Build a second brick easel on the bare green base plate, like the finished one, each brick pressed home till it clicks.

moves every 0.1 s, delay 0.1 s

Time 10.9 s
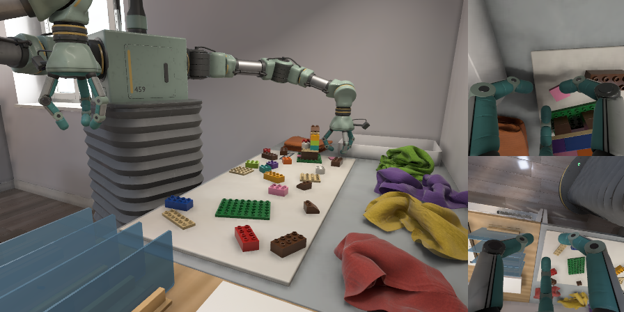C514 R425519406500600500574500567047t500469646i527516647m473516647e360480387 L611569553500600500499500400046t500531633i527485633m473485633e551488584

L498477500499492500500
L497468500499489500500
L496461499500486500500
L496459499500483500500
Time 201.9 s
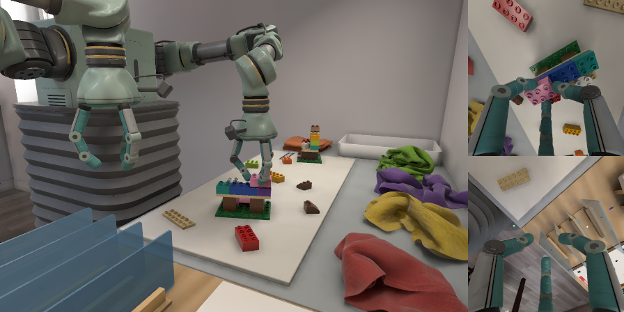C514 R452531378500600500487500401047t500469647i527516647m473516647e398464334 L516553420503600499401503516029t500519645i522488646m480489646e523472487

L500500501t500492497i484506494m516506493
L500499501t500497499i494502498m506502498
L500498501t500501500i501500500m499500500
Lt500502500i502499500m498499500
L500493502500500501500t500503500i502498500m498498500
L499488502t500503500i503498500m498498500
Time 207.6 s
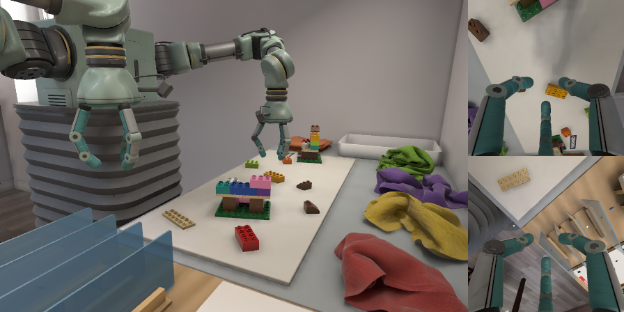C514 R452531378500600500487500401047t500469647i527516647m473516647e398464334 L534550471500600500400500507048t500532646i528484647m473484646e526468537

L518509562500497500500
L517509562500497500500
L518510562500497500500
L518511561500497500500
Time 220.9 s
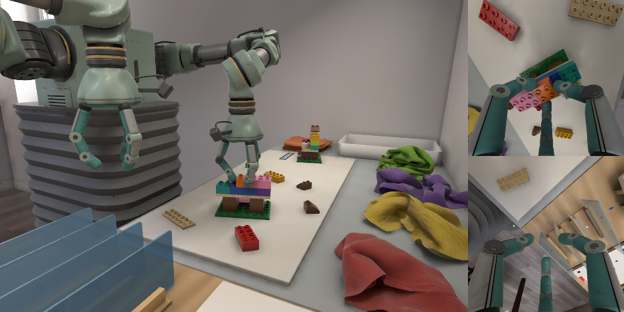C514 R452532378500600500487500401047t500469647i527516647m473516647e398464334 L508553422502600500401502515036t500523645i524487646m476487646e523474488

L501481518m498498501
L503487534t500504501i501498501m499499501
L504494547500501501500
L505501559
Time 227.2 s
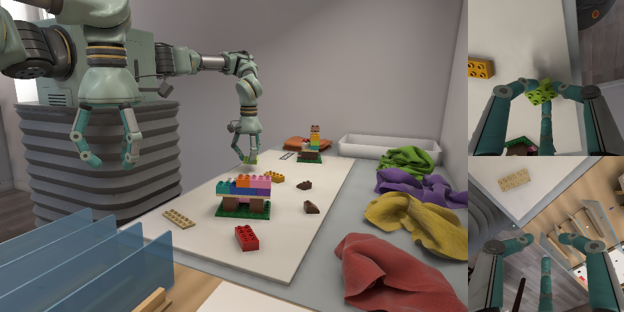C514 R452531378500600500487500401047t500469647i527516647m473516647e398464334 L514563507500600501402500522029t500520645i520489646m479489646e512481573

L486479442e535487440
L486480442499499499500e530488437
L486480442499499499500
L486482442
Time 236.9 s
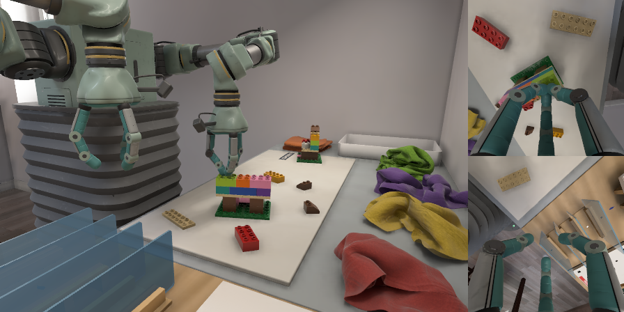C514 R452531378500600500487500401047t500469647i527516647m473516647e398464334 L499550424500600499401501515000t500509647i505499645m494498644e523475488

L498504502t500486490i483508487m517509489
L499494501t500507498i505495499m495496500
R504500502 L500489504t500516500i521486502m480487503
R509501504500498500500 L501486509500499500500t500521501i522485502m478486503
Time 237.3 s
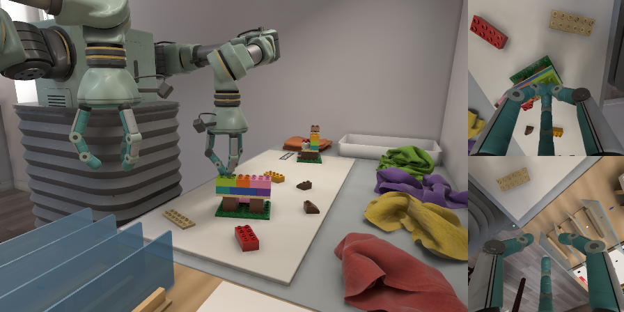C514 R453532377500600500486500401047t500469647i527516647m473516647e398464334 L499549423500600500401500516008t500514645i510495644m490495644e523474488

R519505508500496500500 L503484521500498500500t500517502
R529509510500494500500 L506482532500497500500e508493528
R540514512499492500500 L509480543500497500500i503498500
R547518513499491499500 L510479550500496500500
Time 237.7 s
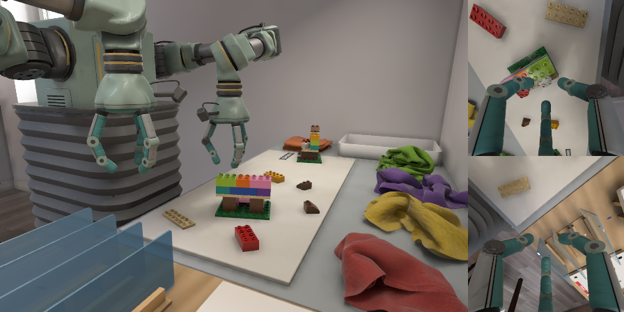C514 R462535380500600500493500400047t500469647i527516647m473516647e409464336 L501543433500600500401500513047t500531647i527484647m473484647e526471498

R549522514500490499500 L511480555500496500500
R548525513500491499500 L510480557500496500500
R547527513500491499500 L510482558500496500500
R547529513500491499500 L511484558500495500500
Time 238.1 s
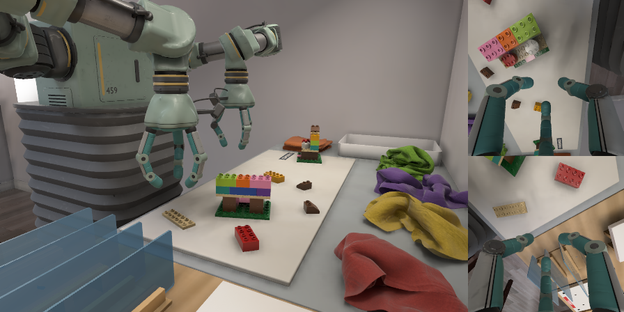C514 R480544385500600500505500400047t500469647i527516647m473516647e427469342 L505536453500600500400500508047t500531647i527484646m472484647e528466519

R546531513500490500500 L511487558500495500500
R545532512500491500500 L511489558501495500500
R541531511500492499500 L511491559501496500500
R536529509500493499500 L511493558501496500500
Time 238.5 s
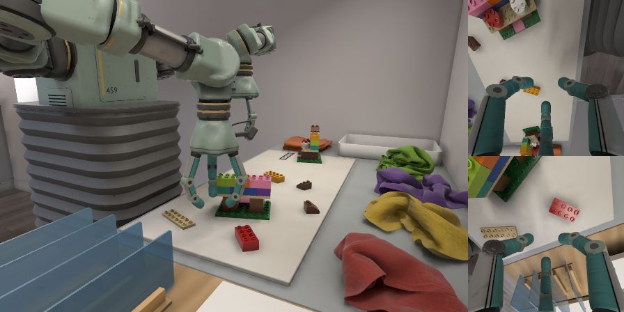C514 R497556389499600500516500401047t500469647i527516647m473516647e442476350 L509533474500600500400500501047t500531647i527484646m472484647e524464542

R528524507500494499500 L510495553500496500500
R522520506500495499500 L508497547500496500500
R515513504 L506498538501497500500
R509509502500498499500 L505499530501498500500
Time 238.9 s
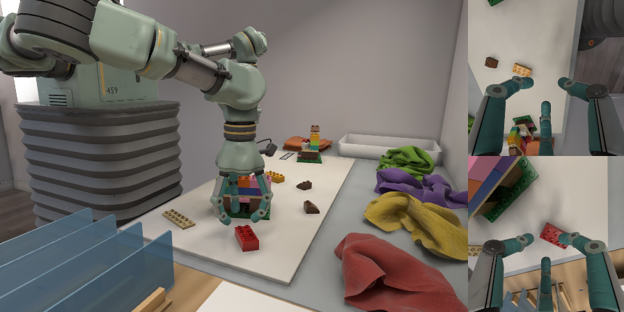C514 R506564392500600500522500403047t500469647i527516647m473516647e450482356 L513532492500600499400500497047t500531647i527484646m472484647e517466562

L503499520501498500500
R500501500 L502499513
hold
hold
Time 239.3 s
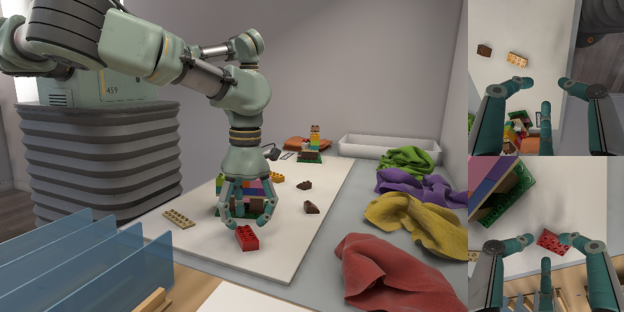C514 R508565392500600500523500403047t500469647i527516647m473516647e451483357 L514532498500600500400500495047t500531647i527484646m472484647e513467568

hold
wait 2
R498498499 L498498499
L497498498
hold
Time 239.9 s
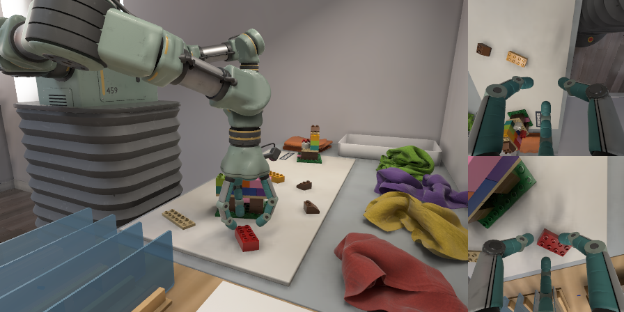C514 R508565392500600500523500403047t500469647i527516647m473516647e451482356 L514532498500600500400500495047t500531647i527484646m472484647e514467568

R498499499
hold
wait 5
R499502500
R499505500
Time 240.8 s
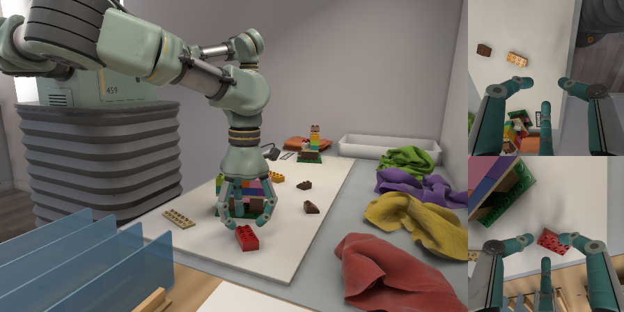C514 R507565391500600500523500403047t500469647i527516647m473516647e450483356 L514532498500600500400500495047t500531647i527484646m472484647e514467568

R499510500
R499512500
R498512500
R498509500
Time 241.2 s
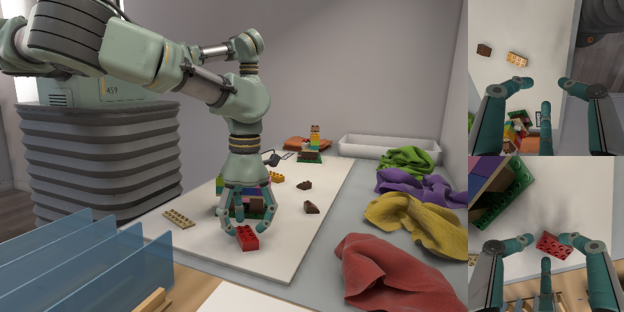C514 R507570392500600500523500403047t500469647i527516647m473516647e451485357 L514532498500600500400500495047t500531647i527484646m472484647e514467568

hold
hold
R499499500
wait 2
Rt500505500i495497500m505497500
hold
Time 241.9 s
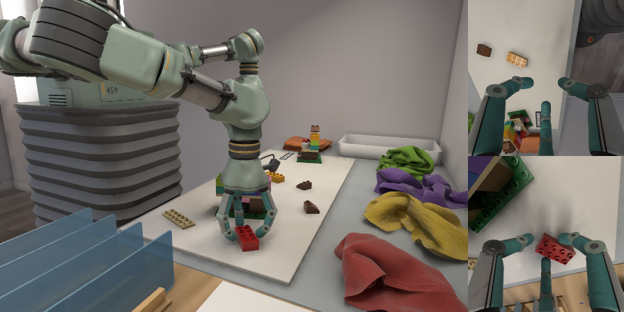C514 R507571392500600500523500403047t500469647i527516647m473516647e451486357 L514532498500600500400500495047t500531647i527484646m472484647e514467568

Rt500505500
Rt500505500i495497500m505497500
Rt500505500i495497500
Rt500502499i496498498m504498498
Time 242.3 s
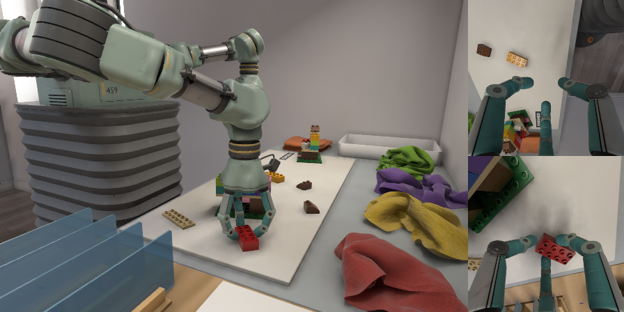C514 R507571392500600500523500403035t500476647i523513647m478512647e451486357 L514532498500600500400500495047t500531647i527484646m472484647e514467568

Rt500505497i490495495m510495495
Rt500509495i484492491m516492491
R499496500500499500500t500511495i482491491m519491491
R499491501t500511495i481491490m519491490
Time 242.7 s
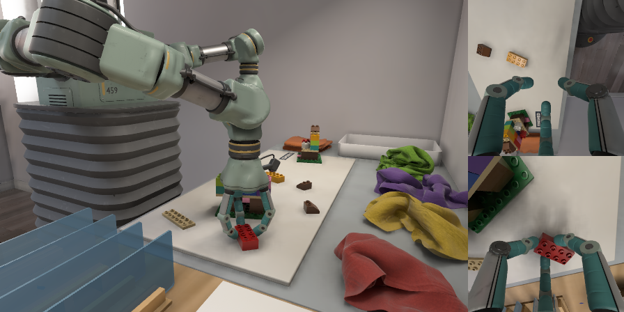C514 R507571392500600500523500403029t500479645i521510646m479510646e451486357 L514532498500600500400500495047t500531647i527484646m472484647e514467568

R499484504500495500500m520491491
R500477510500489500500i480492491
R501470517500480499500
R503465524499472499500
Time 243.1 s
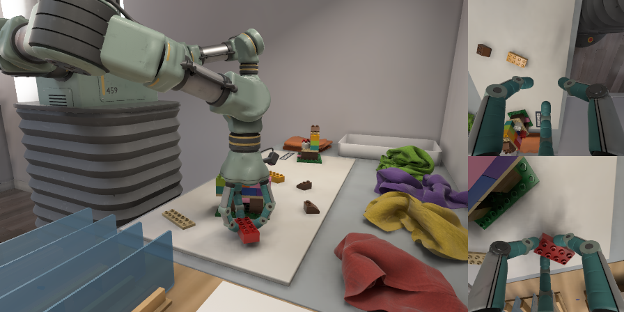C514 R508565394500600500532500405029t500480644i521510645m479510646e452481358 L514532498500600500400500495047t500531647i527484646m472484647e514467568

R503463529499466499500
R503462532499464499500
R503463532500463500500
R503466532500462500500
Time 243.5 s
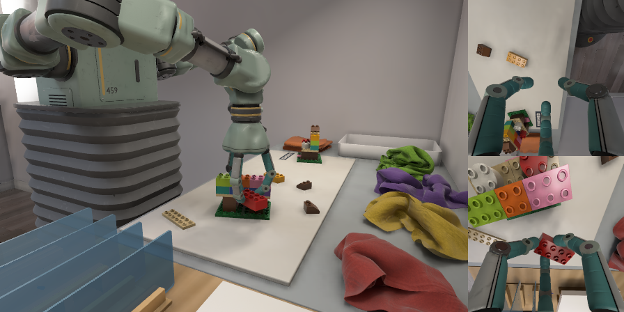C514 R509553404502600499568498426029t500480644i521510646m479510646e456471363 L514532498500600500400500495047t500531647i527484646m472484647e514467568

R503474531500463500500
R503485529500466499500
R503494525500471499500
R502500520500476499500
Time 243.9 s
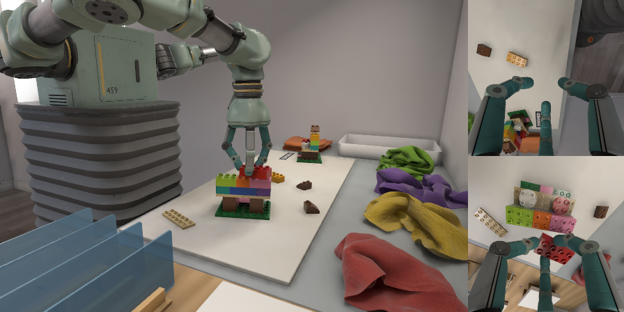C514 R511544415502600500593498463029t500480644i521510646m479510646e460465370 L514532498500600500400500495047t500531647i527484646m472484647e514467568

R501502515500482499500
R500504509500489500500m520492490
R499504504500494500500
hold
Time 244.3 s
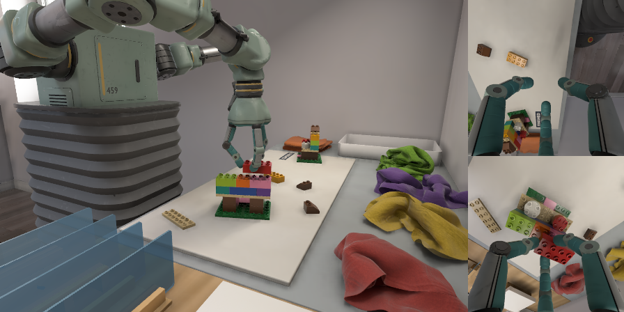C514 R512546421503600500599497484029t500480644i521510646m479510646e462466373 L514532498500600500400500495047t500531647i527484646m472484647e514467568

R498500500
hold
hold
hold
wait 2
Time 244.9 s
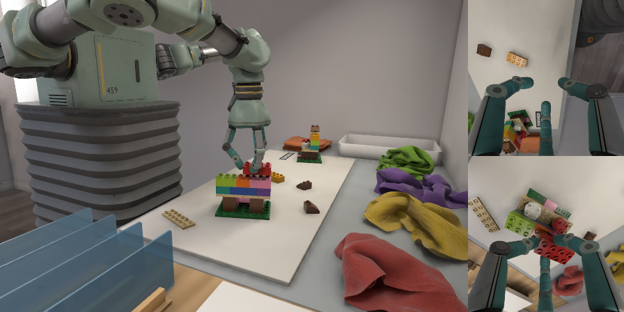C514 R512546421503600500599497485029t500480644i521510646m479510646e462466373 L514532498500600500400500495047t500531647i527484646m472484647e514467568

hold
R499501500499500500500t500510496i479493490m521493490
R499502500
R499503500
R499502500
R499502500
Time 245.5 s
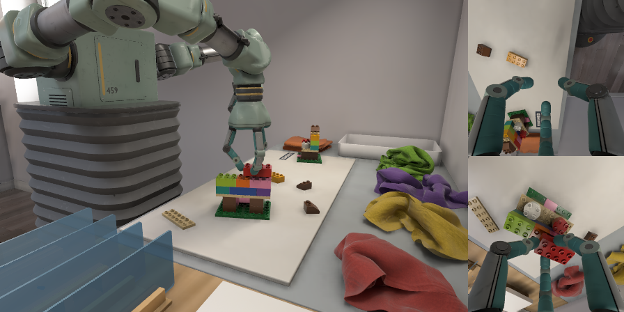C514 R512547421503600499599497485029t500480644i521510646m479510646e463467374 L514532498500600500400500495047t500531647i527484646m472484647e514467568

R499502500500500499500
R498503500
R498503500
hold
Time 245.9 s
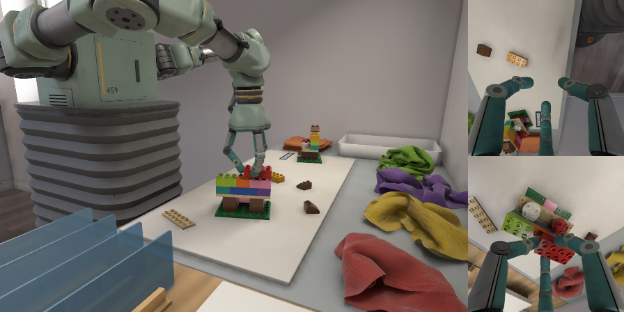C514 R512548421504600499599496485028t500480644i521511646m479511646e463467373 L514531498500600500400500495047t500531647i527484646m472484647e514467568

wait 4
R498500499
R498498499
R498497499
R499496499
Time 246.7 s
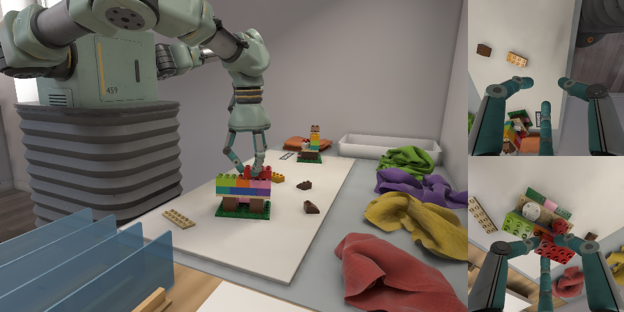C514 R512548421503600499599497485028t500480644i521511646m479511646e463467373 L514532498500600500400500495047t500531647i527484646m472484647e514467568

R499495500
R499495500
hold
hold
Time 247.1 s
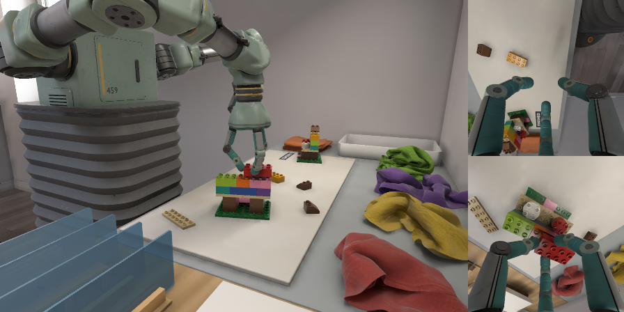C514 R512547421503600499599496485028t500480644i521511646m479511646e463466373 L514531498500600500400500495047t500531647i527484646m472484647e514467568

hold
hold
Rt500509496i479494490m522493489
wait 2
R497499500
hold
R497500500499501500500
R498501499
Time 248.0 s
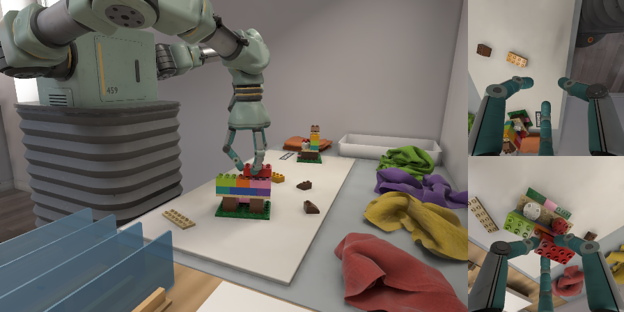C514 R512547421503600499599497485029t500480644i521511646m479511646e463466373 L514532498500600500400500495047t500531647i527484646m472484647e514467568

R498502500
R499502500
R499503500
R499503499
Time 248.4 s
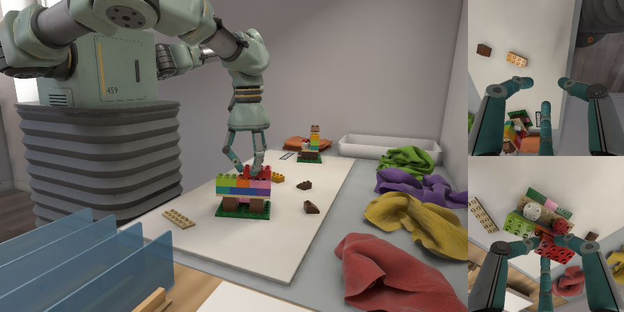C514 R512548421503600498599497484029t500480644i521511646m479511646e463467374 L514532498500600500400500495047t500531647i527484646m472484647e514467568

hold
hold
hold
hold
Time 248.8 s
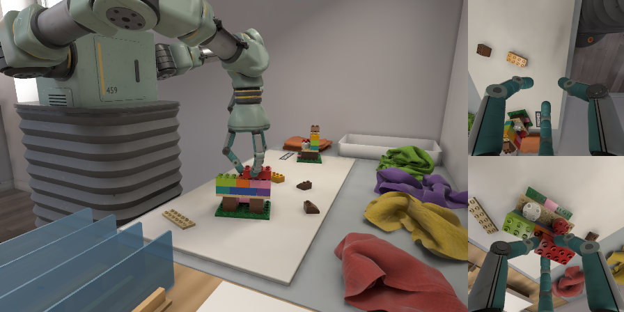C514 R512549421503600498599496484029t500480644i521511646m479511646e463467374 L514532498500600500400500495047t500531647i527484646m472484647e514467568

hold
R498500499t500504499i488497496m512496496
R498498499t500501500i499500500m501500500
Rt500498500i501501500m499501500
R499498499t500497500i502501500m498501500
R499493500501500501500t500496500i502502500m497502500
R499487500
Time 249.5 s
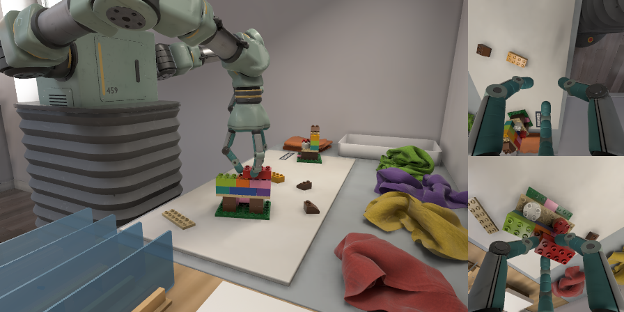C514 R512548421503600498599497484034t500477645i524512646m477512646e463467374 L514532498500600500400500495047t500531647i527484646m472484647e514467568

R499482500501500502500
R498481499501500502500t500498501i501501500m499501500
R498486499501500502500t500496501i501501500m499501500
R498492500t500496501i501501500m499501500
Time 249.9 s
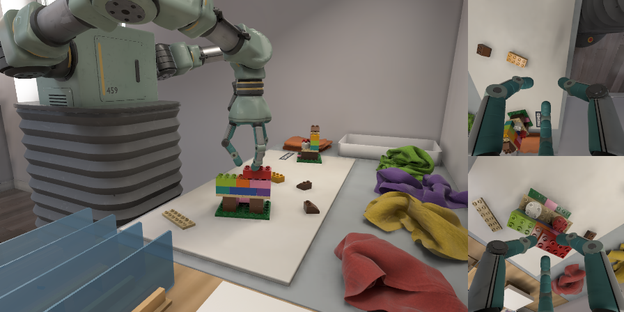C514 R512543421501600500599499484039t500474645i525513646m475513646e462463374 L514532498500600500400500495047t500531647i527484646m472484647e514467568

Rt500497501
Rm500501500
Rm500501500
Rt500504500i497499500m504499500
R500499499t500505500i496498500m504498500
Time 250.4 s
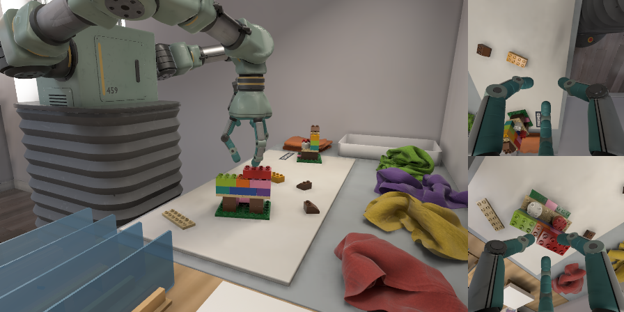C514 R512542421500600500599500484042t500472647i525514646m475515646e462463374 L514532498500600500400500495047t500531647i527484646m472484647e514467568

R501499499t500505500
R503499499t500505500i496498500m504497500
R504499499t500505500i496498500m504498500
R505499499t500505500i496498500m504498500
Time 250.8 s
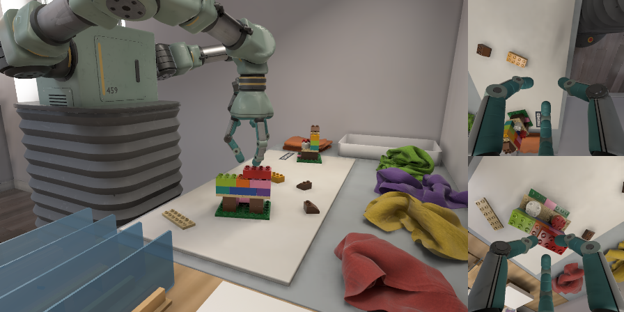C514 R513542421500600500599500484031t500477646i521512646m479512646e463463374 L514532498500600500400500495047t500531647i527484646m472484647e514467568

R505499498t500505500i496498500m504498500
R505499498t500505500i496498500m504497500
R503499499t500505500i496498500m504497500
Rt500505500i496498500m504497500
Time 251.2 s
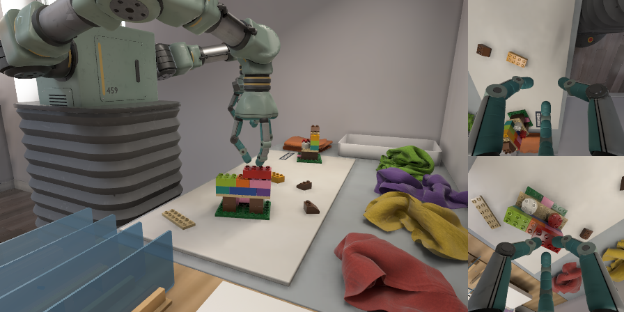C514 R515542420500600500599500484019t500485647i516509646m484509647e464464376 L514532498500600500400500495047t500531647i527484646m472484647e514467568

Rt500505500i496498500m504498500
Rt500505500i496498500m504498500
Rt500505500i496497500m504498500
R499500500t500505500i496497500m504498500
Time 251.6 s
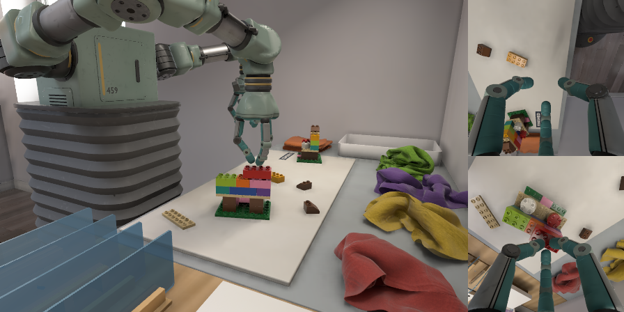C514 R515542421500600500599500484008t500491647i512507647m489506647e464464376 L514532498500600500400500495047t500531647i527484646m472484647e514467568

R499502500t500505500i496497500m505497500
R499503499i496498500m505497500
R498504499i495498500m505497500
R498507499i495497499m505497499
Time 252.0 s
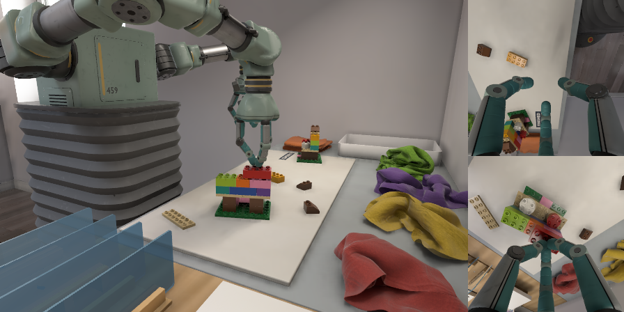C514 R516543421500600500599500484001t500494647i509505647m492505648e464464376 L514532498500600500400500495047t500531647i527484646m472484647e514467568

R497510500t500504498i496497498m505497497
R496514500t500506497i495497496m506496496
R496519500t500516491i482490487m518489487
R497521499t500524484i471483475m529482475
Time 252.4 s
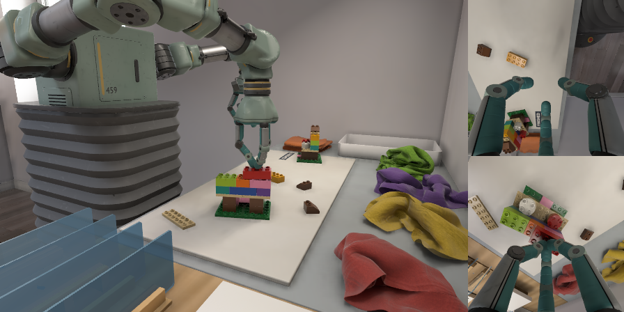C514 R515545420501600500599499484000t500496646i507506647m494506647e464466376 L513531498500600500400500495047t500531647i527484646m472484647e514467568

R498521499t500528480i466479468m534478467
R499521498t500526481
R499521498i468478468
hold
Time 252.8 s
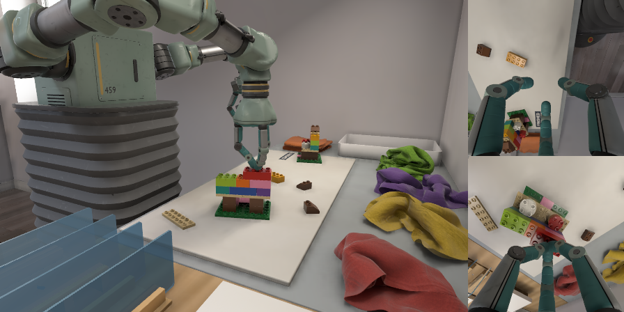C514 R515545421501600500599499484000t500499644i505507646m495507646e464466375 L513531498500600500400500495047t500531647i527484646m472484647e514467568

hold
R499506499t500520485i472480473m529480472 L503501497500496500500
R498494499t500501496i490490489m511490489 L504503496500491500500
R495489497500501501500t500484501i513504499m487504499 L507506494500482500500
R490486494500503500500t500473502i522510501m478510501 L507509492500474500500
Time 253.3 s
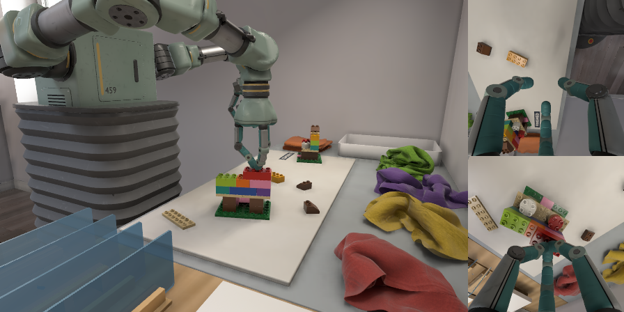C514 R515545420500600500599500484000t500495644i506505645m494505645e464465375 L515533497500600500401500488047t500531647i527484646m472484647e515468567

R481484487500507500500m479511502 L509513490500464499500
R472483479500511500500t500484502 L512517487500457499500
R464482469500515500500 L515520486500452499500
R459482462500519500500 L517522485500451500500
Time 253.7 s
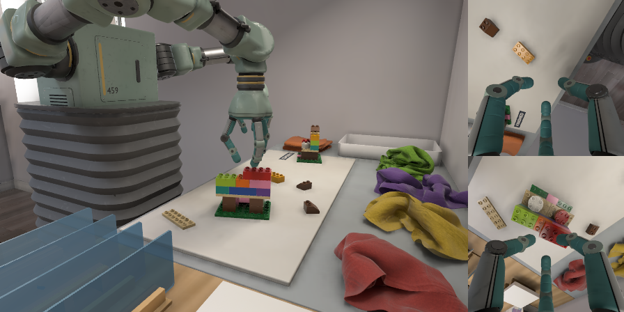C514 R508540415500600500597500475045t500470646i526515647m474515646e457461367 L520538493500600500416500446047t500531647i527484646m472484647e518472562

R455483458500521500500 L518523485500451500500
R453484458500522500500 L518524485500451500500
R451486458500522500500 L517525485500451499500
R451488457500522501500 L516526486500451499500
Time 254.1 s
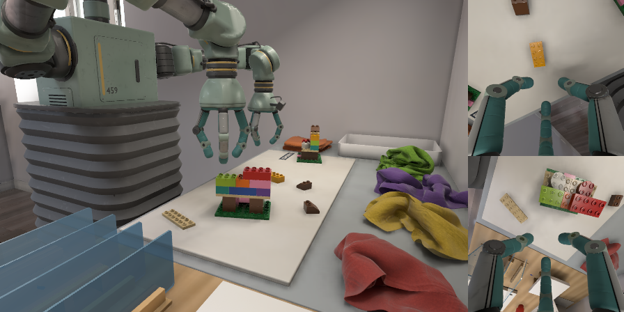C514 R493534400501600500587499451047t500468647i528516647m473516646e439457352 L527547488499600500463500407047t500531647i527484646m472484647e521479557

R450490457500522501500 L516526486500452499500e508519481
R451492457500522501500 L515526487500454500500
R452495457500522500500 L514525487500458499500
R453497458500521500500 L512522489500463499500
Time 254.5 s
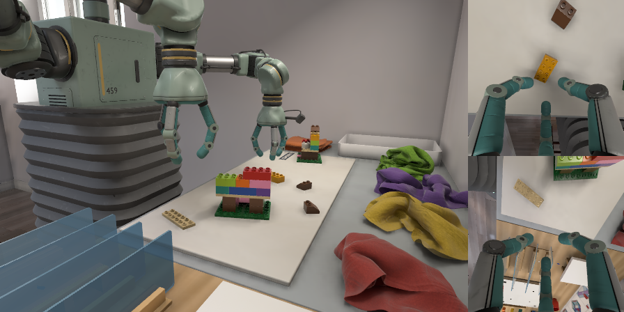C514 R477531386500600500572500431047t500468647i528516647m473516646e423456343 L532556483500600500515500401047t500531647i527484646m472484647e523485552

R457499463500520501500 L510518491500470499500
R462500467499517501500 L508514494500476500500
R469501474499514501500 L505510496499483500500
R476501479499511500500 L503507498499489500500
